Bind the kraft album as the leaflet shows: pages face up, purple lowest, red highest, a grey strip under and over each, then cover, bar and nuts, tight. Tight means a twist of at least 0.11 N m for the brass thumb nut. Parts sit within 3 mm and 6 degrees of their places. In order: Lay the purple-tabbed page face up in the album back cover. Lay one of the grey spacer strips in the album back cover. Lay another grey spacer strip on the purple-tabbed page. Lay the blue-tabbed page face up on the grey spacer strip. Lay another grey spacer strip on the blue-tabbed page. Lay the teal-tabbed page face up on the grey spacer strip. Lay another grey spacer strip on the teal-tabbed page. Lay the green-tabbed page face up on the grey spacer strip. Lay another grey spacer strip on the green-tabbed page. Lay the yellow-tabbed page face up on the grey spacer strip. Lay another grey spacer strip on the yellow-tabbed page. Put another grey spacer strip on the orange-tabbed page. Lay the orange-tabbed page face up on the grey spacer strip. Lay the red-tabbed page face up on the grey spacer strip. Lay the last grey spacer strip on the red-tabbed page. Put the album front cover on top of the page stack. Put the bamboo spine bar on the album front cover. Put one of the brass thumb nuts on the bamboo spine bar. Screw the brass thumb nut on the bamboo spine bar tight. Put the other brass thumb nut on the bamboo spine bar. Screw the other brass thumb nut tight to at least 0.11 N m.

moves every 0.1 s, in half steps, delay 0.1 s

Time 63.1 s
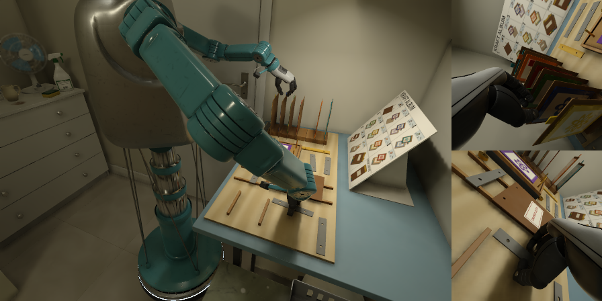C531 R551632379500600500550500586012t517528606i517566608m506543574e497535330 L568579511519591538409502541015t516468624i521438625m504438625e482538551

hold
hold
hold
hold
hold
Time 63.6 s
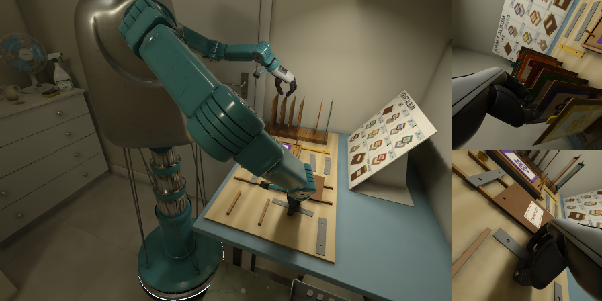C531 R551632379500600500550500586012t517528606i517566608m506543574e497535330 L568579511519591538409502541015t516468624i521438625m504438625e482538551

hold
hold
hold
hold
hold
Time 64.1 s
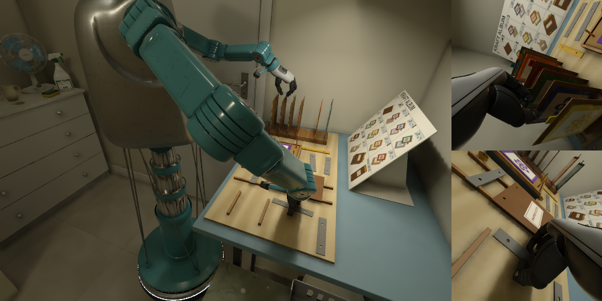C531 R551632379500600500550500586012t517528606i517566608m506543574e497535330 L568579511519591538409502541015t516468624i521438625m504438625e482538551

hold
hold
hold
hold
hold
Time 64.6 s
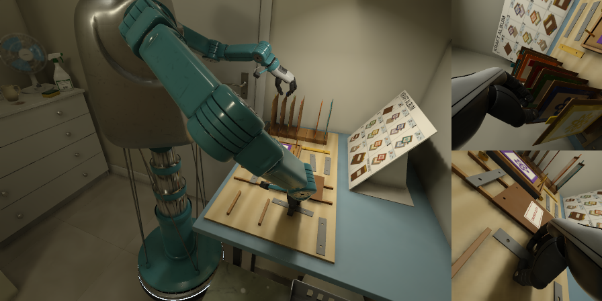C531 R551632379500600500550500586012t517528606i517566608m506543574e497535330 L568579511519591538409502541015t516468624i521438625m504438625e482538551

hold
hold
hold
hold
R498500499t500504500i500496500 L500510500
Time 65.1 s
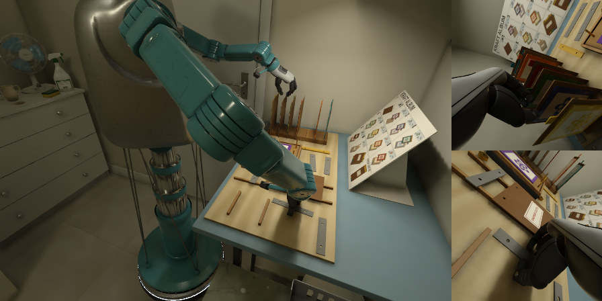C531 R551632379500600500550500586012t517528606i517566608m506543574e497535330 L568579511519591538409502541015t516468624i521438625m504438625e482538551

Rt500505500i500495500 L499518502
R498500499i501495500 L497526501
Rt500501500i500498500 L499528502
Rt500500499i500498499m500500499 L500526500
Rt500502498i500496498m500500497 L500522500
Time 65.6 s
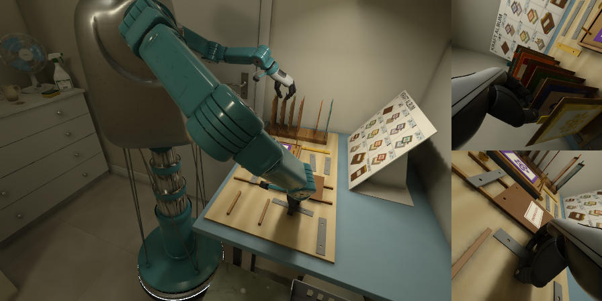C531 R550631379500600500550500586008t517531607i518563608m506543574e497534330 L567584512519591538409502541015t516468624i521438625m504438625e481541550

Ri501496498m500500497 L500516500498500499500
Rt501504498i501495498m500500497 L500510500
R500496500m500500497
R500490500m500500497 L500504500
R500482500m500500497 Lt499501501
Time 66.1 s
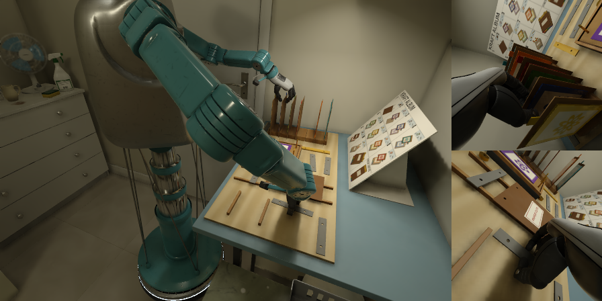C531 R550631379500600500550500586008t518530606i518563608m506543569e496534329 L567587511519591537409502541015t515468624i521438625m504438625e480542550

R500476500t500504498m500500497
R500474500
R500476500m500500497
R500482500
R500488500
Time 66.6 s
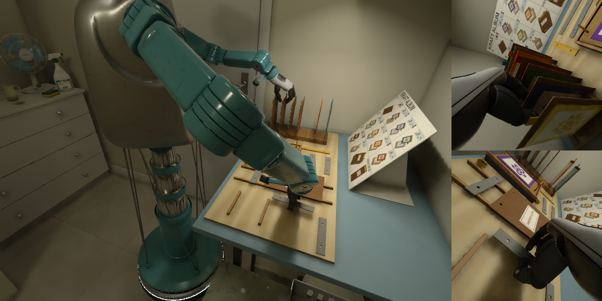C531 R550626379500600500550500586008t518530606i518563608m506543565e496530327 L567587511519591537409502541015t515469625i521438625m504438625e480542550

R500494500m500501499
Lt501500499
hold
hold
hold
R500492500 L502498501t500497500i500504500m500505500
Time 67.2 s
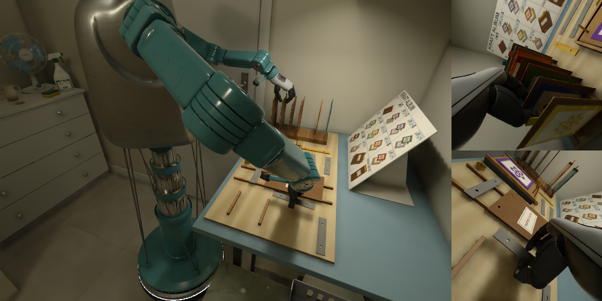C531 R550624379500600500550500586008t518530606i518563608m506544563e496529327 L567587511519591537409502541014t515467624i521438625m504438625e480542550

R500480500 L503498499t500497501
R500462500 L503498499i500505500m500505500
R499446502 Lt500496500i500505500m500505500
R503426511500506500500e493454483 Lt500495500i500505500m500505500
R506420523500514500500 Lt500495500i500505500m500505500
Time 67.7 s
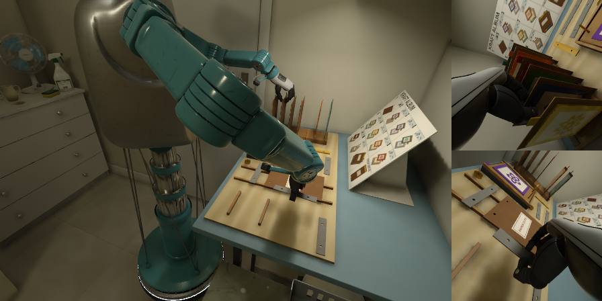C531 R550615379500600500551500586008t518530606i518563608m506544563e494525324 L568587511519591537409502541004t516463624i521445626m504445626e481542550

R510440541500524500500 L500500500t500499499i500502499m500501499
R511468553501530503500 Lt501484494i499510496m500505497
R516484565501536503500e519522516 L500498500t503470485i498519490m501510494
R519492573500544500500 L500492500t505462478i498525486m501514492
R521498578501548498500 L500484500
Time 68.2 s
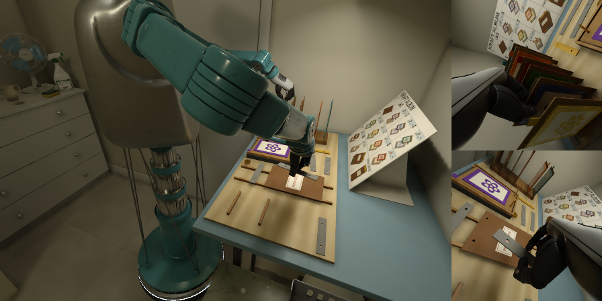C531 R553604392499600500570501571008t518530606i518563608m506544563e496520324 L568587511519591537409502541000t516460624i523447625m504447625e481542550

R524498580501550498500 L500478500t505463478i496525486m501514492
R524500580501550498500 L500480500
R523500582501550498500 L500484500
R521498581503548499500e547550576 L500490500
R521498581500548500500e546544585
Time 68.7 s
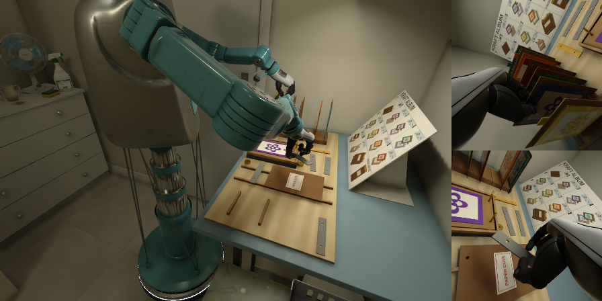C531 R559604413500600501594500534008t518530606i518563608m506544563e506534337 L568582511519591537409503541000t516460624i522447625m507447625e481540550

R521500581500548500500e543544596
R521500581500548500500e536542604
R520500580500548500500e533536611
R521500581500548500500e528528616
R521500581500546500500e520520618
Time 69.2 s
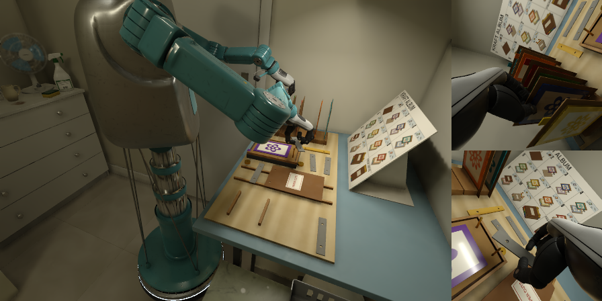C531 R565604436499600502599501487008t518530606i518563608m506544563e518546368 L568582511519591537409503541000t516460624i522447625m507447625e481540550

R520502575500544500500
R515510564498538499500
R509528543498526499500
R506536523501514498500e498502544
R503532508
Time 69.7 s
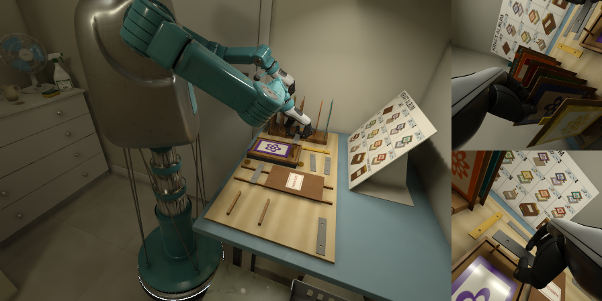C531 R569608450500600502591501459008t518530606i518563608m506544563e518549391 L568582511519591537409503541000t516460624i522447625m507447625e481540550

R502518501
R498510499
hold
R500500500
hold
R500500500
R500504500505500494500
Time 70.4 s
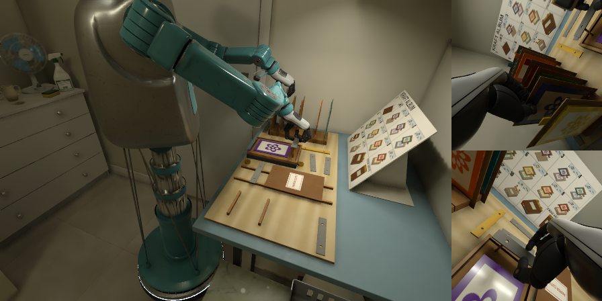C531 R569611450500600502591501459008t518530606i518563608m506544563e518549392 L568582511519591537409503541000t516460624i522447625m507447625e481540550

R500510500510498489500
R499512497509498491500 Lt506463479m498515492
R501510498
R502506501
R500506500
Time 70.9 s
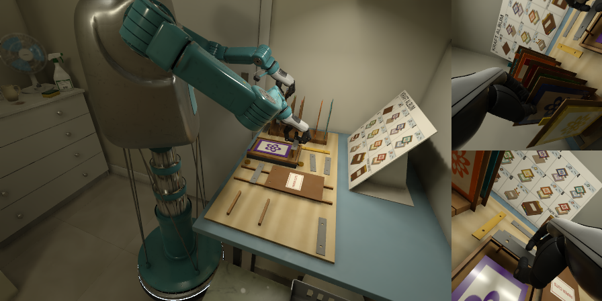C531 R569613450506600507592498460008t518530606i518563608m506544563e517551389 L568582511519591537409503541000t516460624i522447625m505447625e481540550

R500504500 L500498500t506463478m501514492
R501504498
R500506500t499504499m500501499 Lm502513493
R500510500
hold
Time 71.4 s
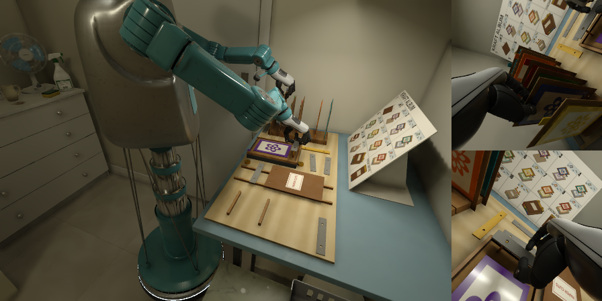C531 R570614450506600507592498460008t518530607i518563608m506545563e516552389 L568582511519591537409502541000t515460624i521447625m501447625e481540550

hold
hold
R498498499504502502500
R498496499509504505500
hold
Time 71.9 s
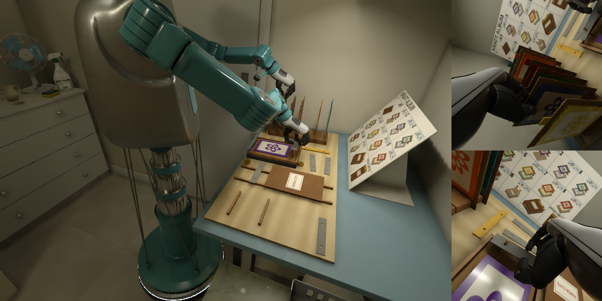C531 R569615450505599509591499459009t517530607i518562608m506545563e516552389 L568582511519591537409503541000t515460624i521447625m502447625e481540550

R500498500506500501500
R500498500505500498500
R498498499506500496500
R498498499506500496500
R501498498505500498500
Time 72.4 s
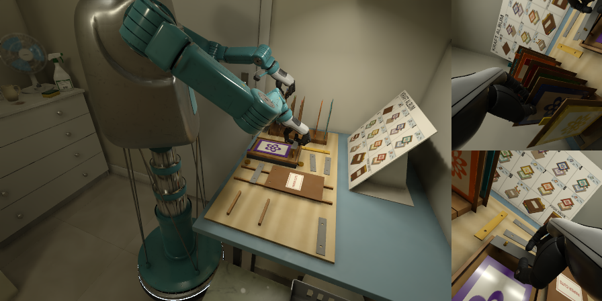C531 R569614450506599515591501458009t517530607i518562608m506545563e516553386 L568582511519591537409503541000t515460624i521447625m502447625e481540550

R501498498505500498500
R499498497506500496500
R498500499509500496500
R498502499511500497500
R500506500508500497500
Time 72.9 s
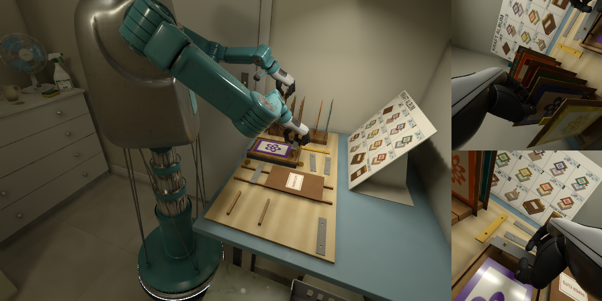C531 R569614450508597522591502459009t517530607i518562608m506545563e515554383 L568582511519591537409503541000t515460624i521447625m502447625e481540550

R500510500
hold
Lt506463479i497526485m503514492
R500500500
hold
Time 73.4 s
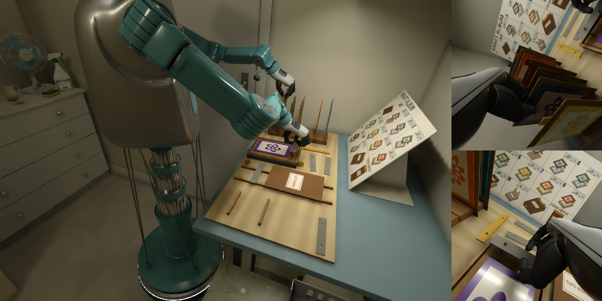C531 R569615450509597524591502459009t517530607i518562608m506545563e514554382 L568582511519591537409503541000t517460624i522447625m507447625e481540550

hold
R500502500
R500506500
R500512500
R500518500
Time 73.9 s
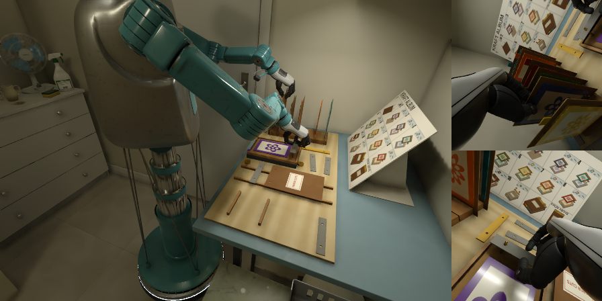C531 R569616450509597524591502458009t517530607i518562608m506545563e514555383 L568582511519591537409503541000t517460624i522447625m509447625e481540550

R500522500
R500526500t501505497e498502508
R500524500
R502520501
R502514501
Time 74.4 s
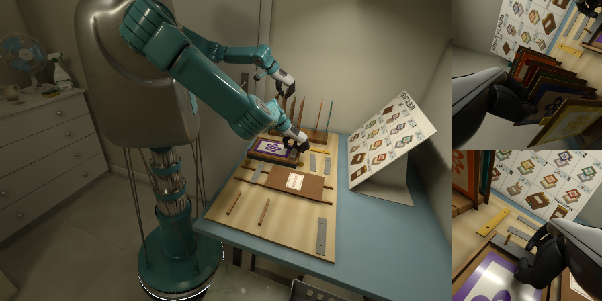C531 R569622450509597523591502459009t518530607i518563608m506545563e513556384 L568582511519591537409503541000t517460624i522447625m509447625e481540550

R500508500
hold
hold
Lt505463478m496515491
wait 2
Rt500502499i500498499
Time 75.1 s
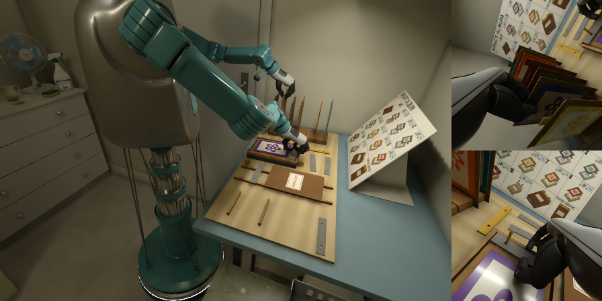C531 R569623450509597524591502459009t518530607i518563608m506545563e513556385 L568582511519591537409503541000t517460624i522447625m507447625e481540550

Rt499500500i500499500
Rt500499500i500501500
Rt500498500i500502500
Rt500497500i500503500
Ri500503500m500499505
Rm500498507
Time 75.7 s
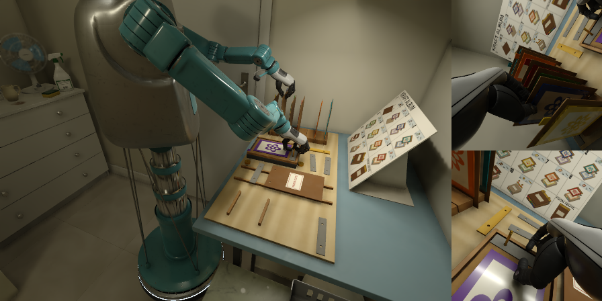C531 R569623450509597524591502459012t517528607i518565608m506545563e513556385 L568582511519591537409503541000t517460624i522447625m507447625e481540550

Rm500498507
Rm500500506
Rm500500505
R500496500 L497498496
R500488500 L495496488t506463478
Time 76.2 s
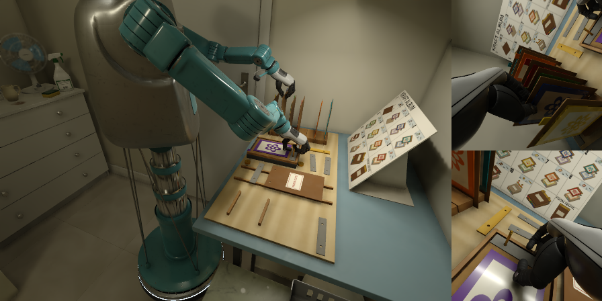C531 R569623450509597524591502459013t517527607i518567608m506543573e513556385 L568582511519591537409503541000t517460624i522447625m507447625e481540550

R500470500 L489490474
R500452500 L480484456
R500448482498500499500 L472474436
R499458450496500500500 L465462419
R496478419495500502500e503482425 L461450410e534492464
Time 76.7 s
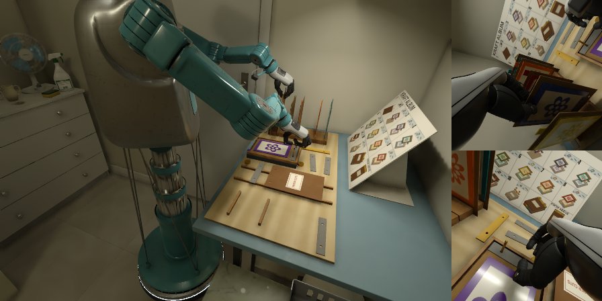C531 R569615449509597523591501458013t517527607i518567608m506543574e514554381 L564579503519591537409503541000t517460624i522447625m507447625e483541548

R494498398494498504500e496482412 L459444405e541486456
R492510388491498504500e486482410 L458448407505506498500
R491514385491498504500e478482412 L454456411514516494500
R493512386492500503500e473478417 L453470420525530490500
R493512386492500503500e471476420 L456484432534542486500
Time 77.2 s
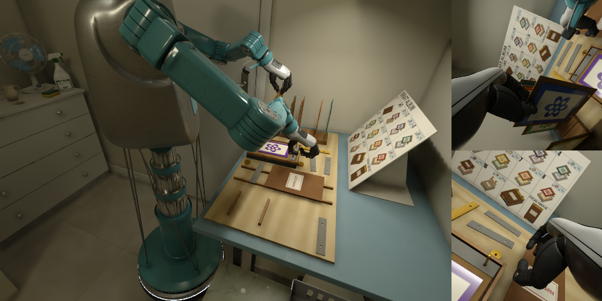C531 R568614423507598517591501459013t517527607i518567608m506543574e512550360 L553566479523589540411503546000t517460624i522447625m507447625e492538537

R493512386491500504500e470472426 L459496445540552484500
R493512386493498505500e469470430 L460504455542556483500
R495512387494498504500e467468433 L465508464543558482500
R493514386492500503500e466468440 L468516475546558481500
R493512386492500503500e467466447 L472522484547558479500
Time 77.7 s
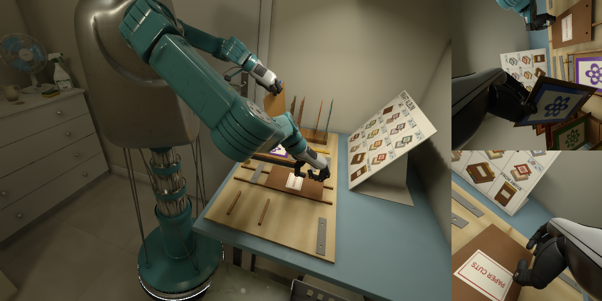C531 R566617393504599511592501460013t517527607i518567608m506543574e504542341 L544564465556566550440492579000t517460624i522447625m507447625e496534532

R493512386491500504500e467464451 L475526487546560481500
R493512386491500504500e468468457 L475532492546560481500
R495512392492500503500e472470463 L478534495546560481500
R495512405493498501500 L480538499546558481500
R495512423495498502500 L484540501546558481500
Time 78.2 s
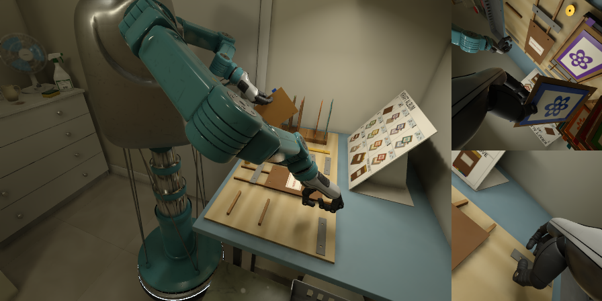C531 R564620361501600502592500460013t517527607i518567608m506543574e494533327 L538570461591531528487458590000t517460624i522447625m507447625e495527539

R496516446 L485544503546558481500
R499518475 L487544507546558481500
R501516494 L490546511546558481500e502462514
L493546514545558483500
L496546516543556482500e494478517
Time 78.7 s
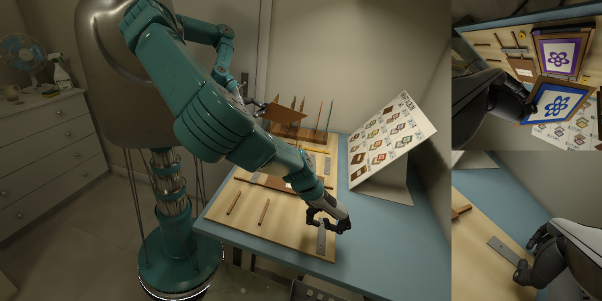C531 R563624352500600501592500461013t517527607i518567608m506543574e493533326 L535580461599512490516427567000t517460624i522447625m507447625e495521543

L498546517543554482500e485498524
L497546519540552483500e484506523
L497546519540550484500e491500513
L500544518537546485500e498494504
L501542516532542485500t507463478i497525486m498515491e504492497
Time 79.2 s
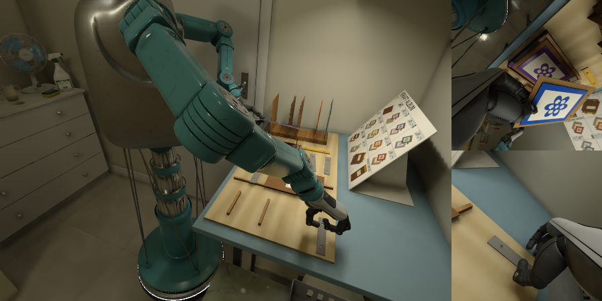C531 R563624352500600501592500461013t517527607i518567608m506543574e493533326 L533593464582510444525405520000t517460624i522447625m507447625e492519548

L500538513529536488500e506494492
L499532511523530490500m499513493e511492488
L500524509517522493500i497526485m501509496e511490488
L499516506512514495500t506463478m501507497e506496492
L501508503508508497500e502498496
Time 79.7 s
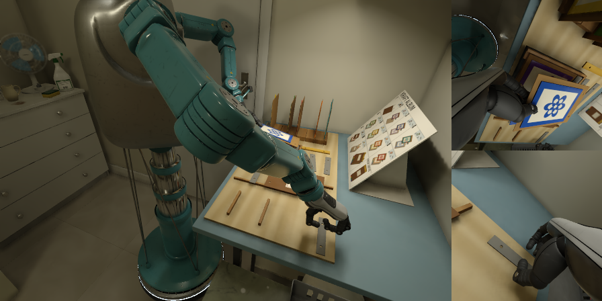C531 R563624352500600501592500461013t517527607i518567608m506543574e493533326 L533601466566516427518402495000t518460624i521447625m503449624e494518546

Lm501509495e501500498
hold
hold
hold
hold
R500508500 L500506500504500493500
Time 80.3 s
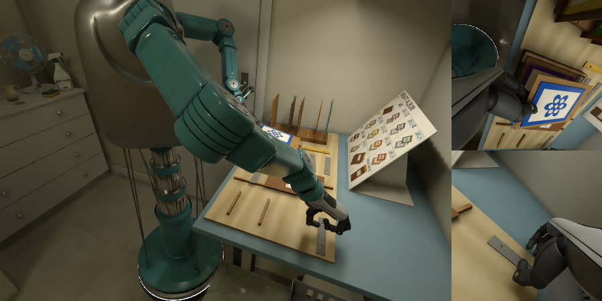C531 R563624352500600501592500461013t517527607i518567608m506543574e493533326 L533603467564518425516402491000t518460624i522447625m504448625e494517546

R500516500 L499512502507502486500e492528503
R499522502 L497516501510502485500t505463479m501510495e488534505
R499524502 L499514502509500487500e489530503
R499522502 L499512502e492522503
R500520500 L499508502502500496500e493516505
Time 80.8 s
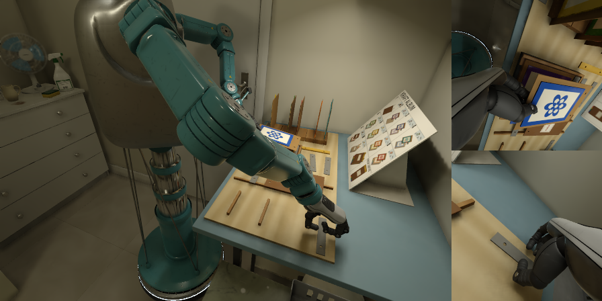C531 R563628352500600501592500461013t517527607i518567608m506543574e493535328 L532605467565516426507401485000t517460624i522447625m503448625e493523546

R502514501 L500506500e492514507
R500508500 L500504500e492512507
R500504500 Le490512506
L499502502
Ri499500500
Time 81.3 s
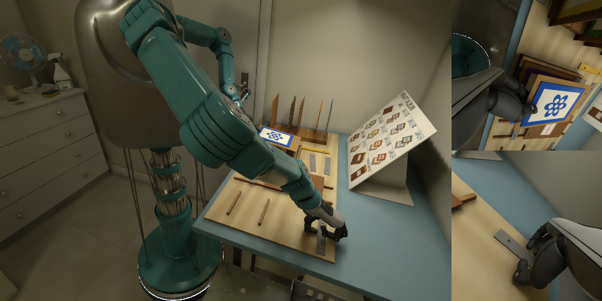C531 R563631352500600501592500461013t517527607i518567608m506543574e494537329 L532607467565516426505401484000t517460624i522447625m503448625e491526547

L499502497t504464479
hold
L501502498
hold
L502502501
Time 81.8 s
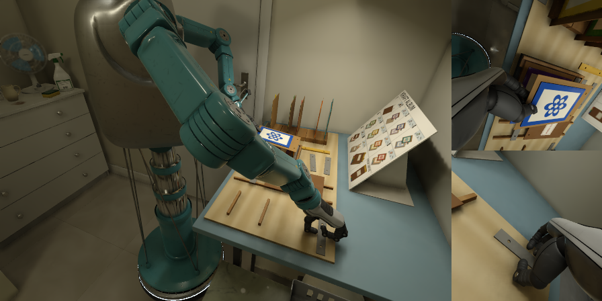C531 R564632352500600501592500461013t517527607i517567608m506543574e494537329 L532607467565516426505401484000t517460624i522447625m503448625e490527547

L502504501
L500508500
L498506499
hold
hold
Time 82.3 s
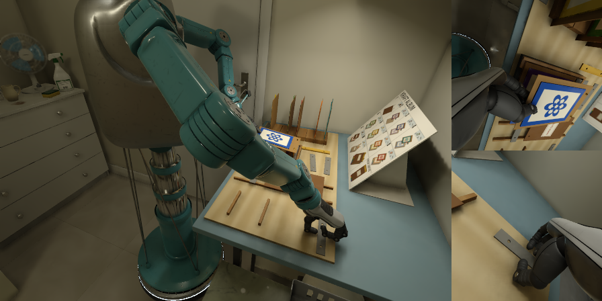C531 R563632352500600501592500461013t517527607i517567608m506543574e494537329 L532608467565516426505401484000t517460624i522447625m503448625e490528547

hold
hold
hold
hold
hold
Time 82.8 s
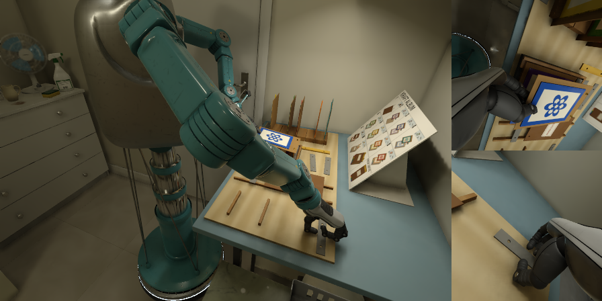C531 R563632352500600501592500461013t517527607i517567608m506543574e494537329 L532608467565516426505401484000t517460624i522447625m503448625e490528547

Lt503464479i497527485m502510494
hold
hold
Li497527484m500512493
hold
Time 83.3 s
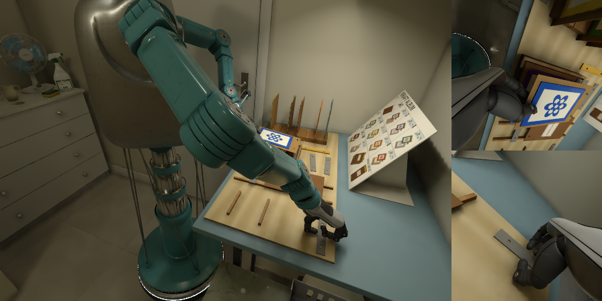C531 R563632352500600501592500461013t517527607i517567608m506543574e494537329 L532608467565516426505401484000t517460624i521447625m506448625e490528547

Lm498513492
Li497526485m496514491
hold
Lm500512494
hold
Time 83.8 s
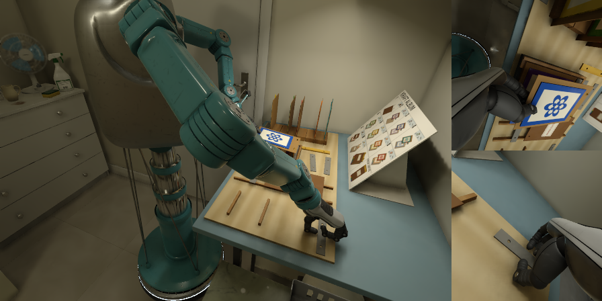C531 R563632352500600501592500461013t517527607i517567608m506543574e494537329 L532608467565516426505401484000t516460624i521447625m505448625e490528547

hold
Lm498513492
hold
Lm497514492
Rt500505499i500495500 L500502500i497526485m496515491
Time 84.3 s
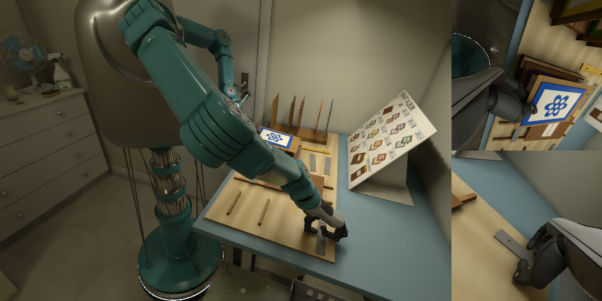C531 R563632352500600501592500461013t517527607i517567608m506543574e494537329 L532608467565516426505401484000t517460624i521447625m509448625e490528547

R499502497 L500504500m497514492
R497502496t500504500 L500508500501500503500m499512493
Rt500501500i500498500 L500512500502500505500
R498502499t500500499i500498499 L500516500503500508500
Rt501502498i501496498m500500497 L500516500504498509500m503508496
